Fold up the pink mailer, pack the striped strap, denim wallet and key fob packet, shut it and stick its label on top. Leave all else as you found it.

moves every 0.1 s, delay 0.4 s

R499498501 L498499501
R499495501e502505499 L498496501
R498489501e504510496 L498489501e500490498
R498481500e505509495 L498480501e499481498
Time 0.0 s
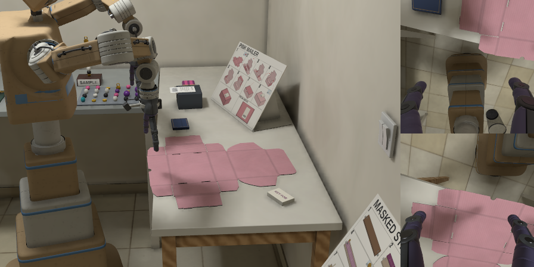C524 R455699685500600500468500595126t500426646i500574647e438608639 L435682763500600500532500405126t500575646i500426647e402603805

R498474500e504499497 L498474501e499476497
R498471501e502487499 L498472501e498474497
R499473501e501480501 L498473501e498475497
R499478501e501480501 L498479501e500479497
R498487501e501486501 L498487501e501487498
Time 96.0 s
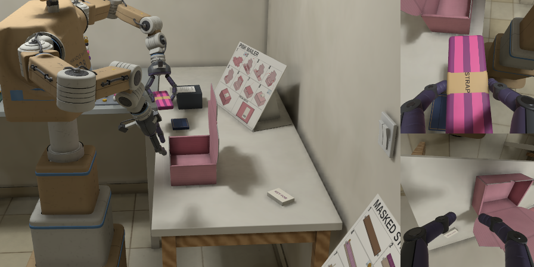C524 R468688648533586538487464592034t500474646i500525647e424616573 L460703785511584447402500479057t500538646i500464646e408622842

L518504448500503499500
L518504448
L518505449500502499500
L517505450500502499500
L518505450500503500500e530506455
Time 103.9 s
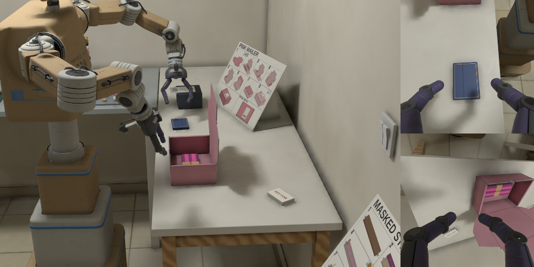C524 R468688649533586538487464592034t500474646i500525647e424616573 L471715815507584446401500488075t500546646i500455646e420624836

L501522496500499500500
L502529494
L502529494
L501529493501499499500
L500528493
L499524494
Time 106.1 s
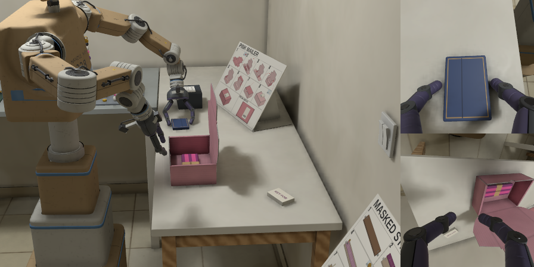C524 R468688648533586538487464592034t500474646i500525647e424616573 L473737811508584446401500486076t500546646i500453646e427640826

Lt500495500i500505500
Lt500499500i500501500
Lt500490499i500515498
Lt500480497i500530493
Lt500472494i500541488
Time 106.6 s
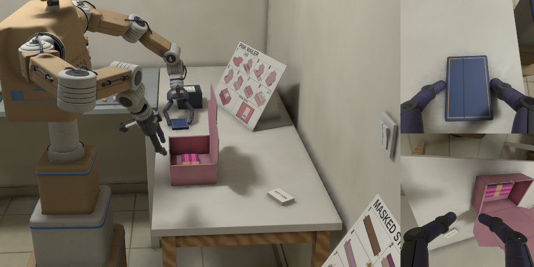C524 R468688648533586538487464592034t500474646i500525647e424616573 L473737811508584446401500486067t500543646i500459646e427640826

Li500539488
Lt500470493i500540487
Li500538487
hold
L499497500
L498488500
L498476501
L499461502
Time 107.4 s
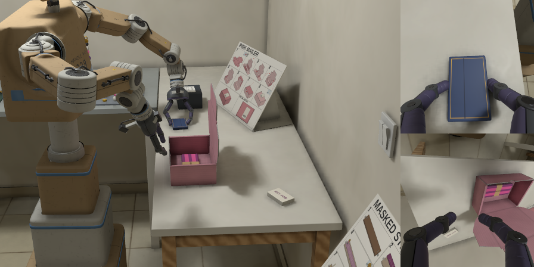C524 R468688648533586538487464592034t500474646i500525647e424616573 L473737811508584446401500486056t500538646i500465646e427640826

L499452501500501500500
L500452490502505498500
L502458476504509496500e494471509
L504471458506514494500
L504486447508515494500
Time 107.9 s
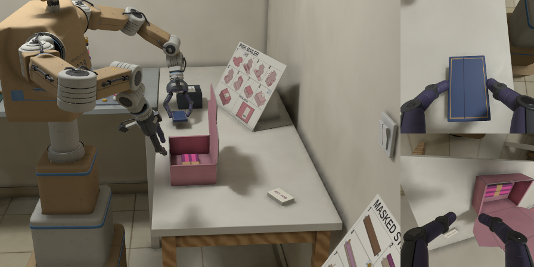C524 R468688649533586538487464592034t500474646i500525647e424616573 L473724812508584447401501486056t500538646i500465646e422630833

L503492440507515494500
L502492439505512495500
L500492438504510496500
L498492439503507497500e525498479
L499492439501504498500e526498476
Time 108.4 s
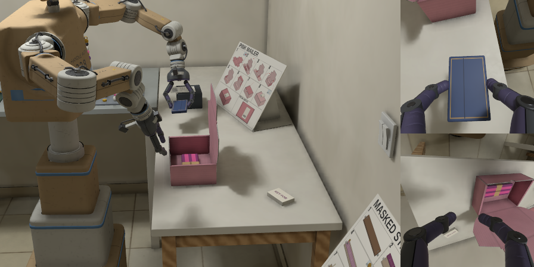C524 R468688648532586538487464592034t500474646i500525647e424616573 L475712792505589455401510508056t500538646i500465646e423622834

L500493440
L501495440499499501500
L502496440498498502500
L505498442497495503500
L508500442496493503500e522509460
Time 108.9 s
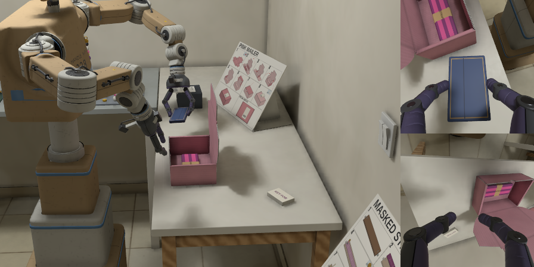C524 R468688648533586538487464592034t500474646i500525647e424616573 L476709761505591458403514520056t500538646i500465646e435622823

L512503443494490504500e520512458
L515505445493488505500e515515459
L518508447492486507500e512520456
L520509452492487507500e508519457
L514507469494491504500e504513471
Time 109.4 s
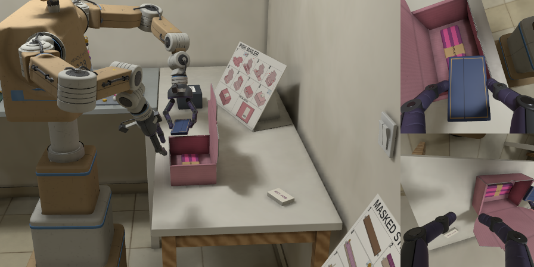C524 R468688648533586538487464592034t500474646i500525647e424616573 L480709730504589454401509509056t500537646i500465646e447626804

L505502490
hold
hold
hold
hold
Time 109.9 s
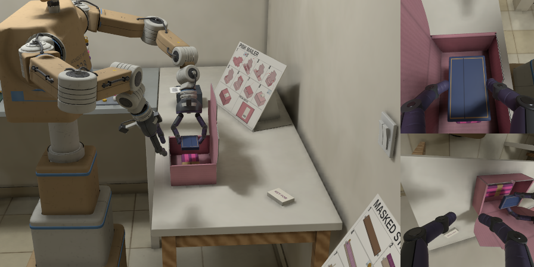C524 R469688648533586539487464592034t500474646i500525647e424616573 L488713710504584446400499492056t500537646i500465646e451633788

L500499502500499500500
L500499503
hold
hold
hold
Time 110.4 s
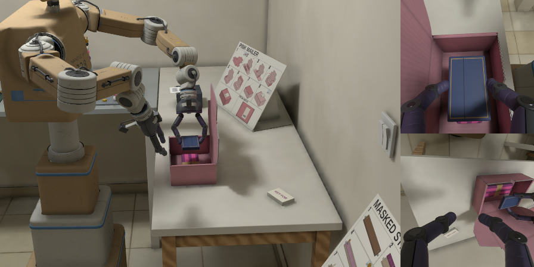C524 R468688648533586539487464592034t500474646i500525647e424616573 L488713711505584446400500491056t500537646i500465646e451633788

L498512502
L498524502
L498529502
L498525501
L498521501
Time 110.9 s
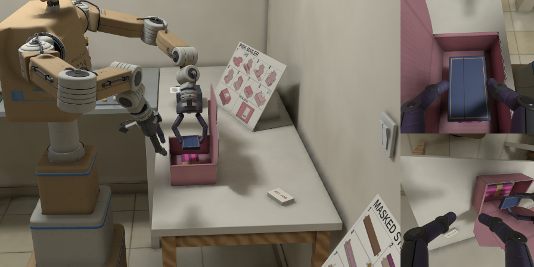C524 R468688648533586539487464592034t500474646i500525647e424616573 L488714711505584446400500491056t500537646i500465646e451634788

L498517501
L499514501
L498512501
L499507501
hold
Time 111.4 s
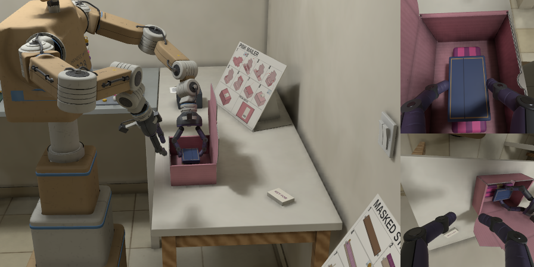C524 R468688648533586539487464592034t500474646i500525647e424616573 L488727712505584446400500491056t500537646i500465646e449642784

hold
hold
hold
hold
hold
L498498501
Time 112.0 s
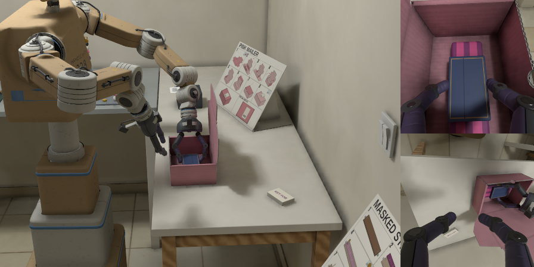C524 R468688648533586539487464592034t500474646i500525647e424616573 L488731712505584446400500491056t500537646i500465646e448644783

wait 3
R517507500498497497500t500488500i500512500 Lt500486498i500520496
R535516499495494493500t500476500i500524500 L499497501t500501500i500501500
R543521498494492492500t500469500i500531500 Lt500502500i500498500
R543521498494492491500 L499497501t500504500i500497500
R541520497494493491500 L498497500t500509500i500490500
R542520497493493491500e519510518 L498494501t500509500i500489500
R542520497493493491500e520509520 L498480501i500491500
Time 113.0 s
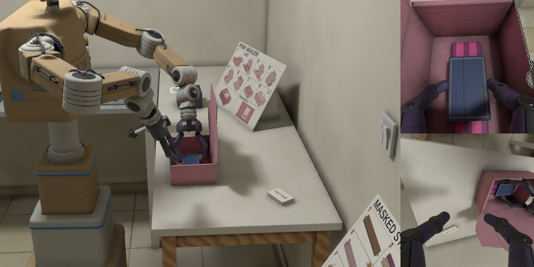C524 R480694648536586537478469593075t500453647i500545647e429619576 L488731712505584446400500491061t500540646i500463646e448644783

R542520498493493491500 L498465502t500501500i500497500
R543521498493493491500 L496451505500501500500t500498500e507471518
R543520498492493491500 L492446511499503501500i500501500e505467523
R543520498492493492500 L484452525497507503500
R540519498492493492500 L477463538494510505500
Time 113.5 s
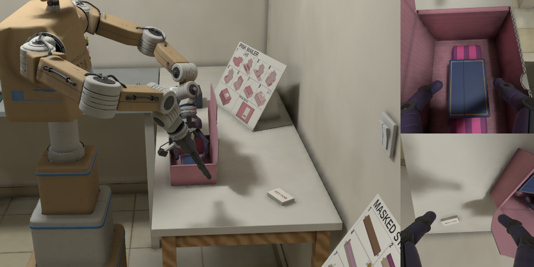C524 R502705646543584533463483591099t500442646i500557647e437625585 L487724711505584446400500491081t500550646i500452647e449640786

R527511499495496494500 L476467545494510505500
L480467546495509504500
L486464543496507503500
L489462542e483476530
R499499500 L490462541501499501500e482475529
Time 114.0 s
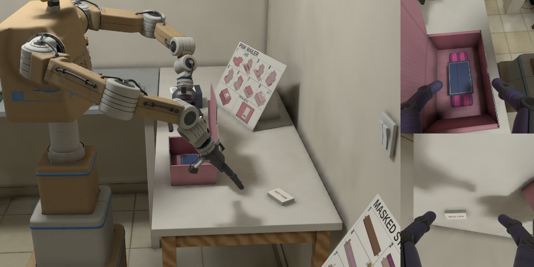C524 R522715645549582529451499587099t500442646i500557647e446631598 L480702725496581441400496502078t500547646i500453647e446628805

L488462541503494499500e475476532
L481464540505490497500
L476466539506488496500
L482479525505492498500
L492491510
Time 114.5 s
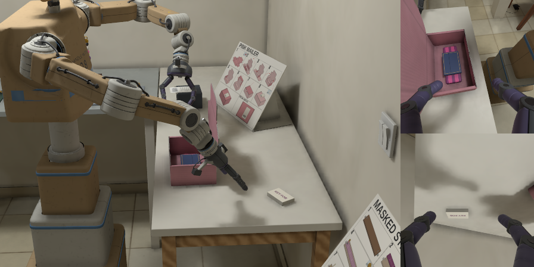C524 R523715645550582528451499587099t500442646i500557647e446631598 L474684746495580440400496503078t500547646i500453647e436617823

hold
L500499499500500500500
L499499499
hold
hold
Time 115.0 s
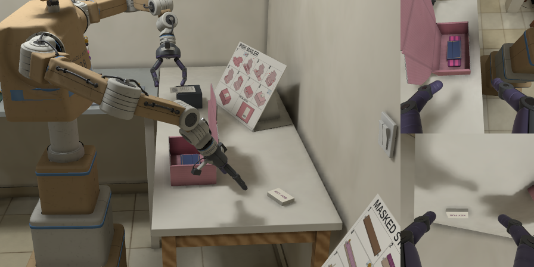C524 R523715645550582528451500587099t500442646i500557647e446631598 L468675757504583445400500491078t500547646i500453647e425612833

hold
hold
L499498499
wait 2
L498499499
hold
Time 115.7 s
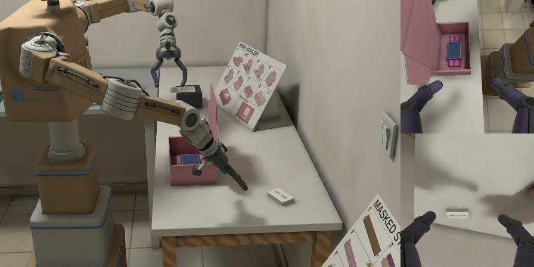C524 R523715645550582528451500587099t500442646i500557647e446631598 L468675756505583445400500491078t500547646i500453647e425612833

B502500501
B508500502
B517500503
B525500505
B532501507
B537501508
B539501508
L498498500500500500500 B539501508
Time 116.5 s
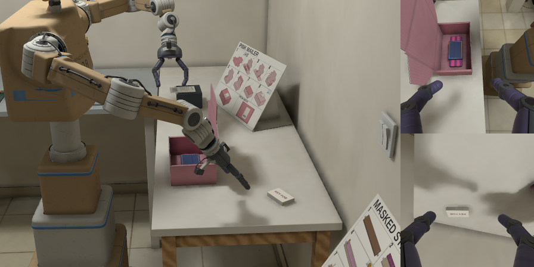C524 R527715646550582529451500587099t500442646i500557647e453631599 L472675757505583445400500491078t500547646i500453647e430612833

B537502508
B531501507
B524501506
B517501504
hold
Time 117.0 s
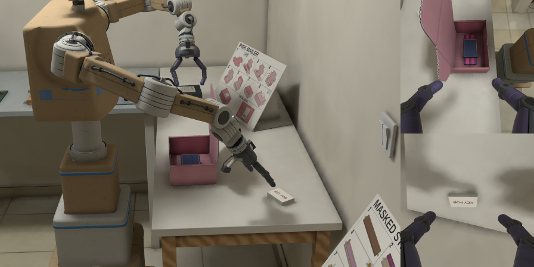C524 R548715651549582530448500586099t500442646i500557647e475631602 L490675760507583445401500488078t500547646i500453647e445612836

hold
hold
hold
hold
R502514502
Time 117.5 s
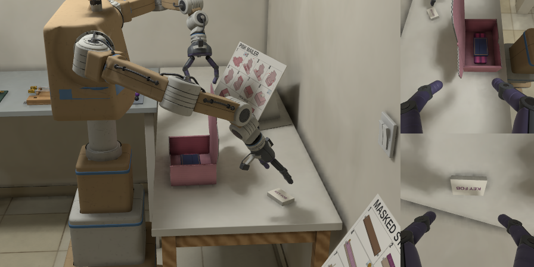C524 R558715655548582531447500585099t500442646i500557647e483631603 L498675763507583445401500486078t500547646i500453647e451612837

R503527504500499500500
R503533504
R503530504
R503528503
R503525503499500499500
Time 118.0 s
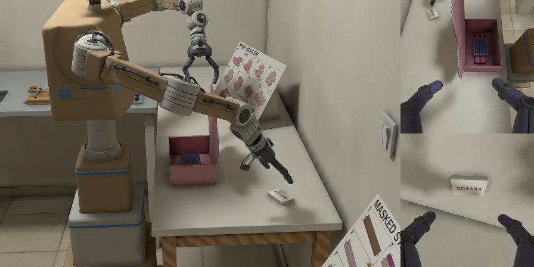C524 R558719655548582531447499585099t500442646i500558647e484635607 L498675763507583445401500486078t500547646i500453647e451612837

R502521502
R502515502
R501507500
R498502500500500500500
R498499499
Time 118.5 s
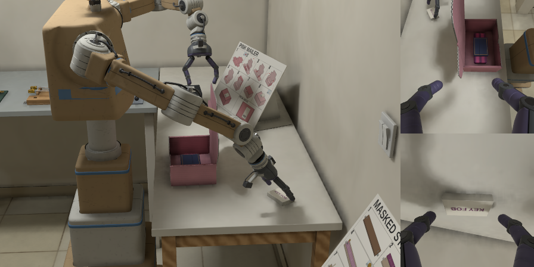C524 R561734657548582531446500584099t500442646i500558647e484645618 L497675763507583445401500486078t500547646i500453647e451612837

hold
hold
Rt500506500i500495500
hold
Ri500494500
Ri500494500
